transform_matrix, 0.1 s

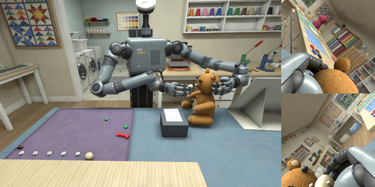R 457 128 181, 34 94 2, 94 -34 3, 38, tips 16 18 123, 26 72 124, 6 73 124, -14 42 56. L 503 228 215, -38 -92 -1, -92 38 2, 96, tips 16 20 119, 28 -93 126, 6 -98 126, -17 -92 122. Base. Camera 1067 -293 469, -88 21 -42, 24 97 -2
right matrix: -0.035 0.940 0.338 0.457 -0.007 -0.339 0.941 0.128 0.999 0.030 0.019 0.181; gripper: 0.038; thumb: 0.016 0.018 0.123; index: 0.026 0.072 0.124; middle: 0.006 0.073 0.124; ring: -0.014 0.042 0.056
left matrix: 0.013 -0.924 -0.382 0.503 -0.020 0.382 -0.924 0.228 1.000 0.019 -0.013 0.215; gripper: 0.096; thumb: 0.016 0.020 0.119; index: 0.028 -0.093 0.126; middle: 0.006 -0.098 0.126; ring: -0.017 -0.092 0.122
base: 0.000 0.000 0.000

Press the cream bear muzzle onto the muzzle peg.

right matrix: -0.034 0.940 0.340 0.456 -0.007 -0.340 0.940 0.128 0.999 0.030 0.019 0.180; gripper: 0.023; thumb: 0.020 0.051 0.114; index: 0.025 0.057 0.120; middle: 0.006 0.055 0.118; ring: -0.013 0.043 0.056
left matrix: 0.012 -0.924 -0.382 0.502 -0.020 0.382 -0.924 0.228 1.000 0.019 -0.014 0.215; gripper: 0.084; thumb: 0.017 -0.016 0.126; index: 0.028 -0.065 0.125; middle: 0.005 -0.083 0.126; ring: -0.020 -0.089 0.122
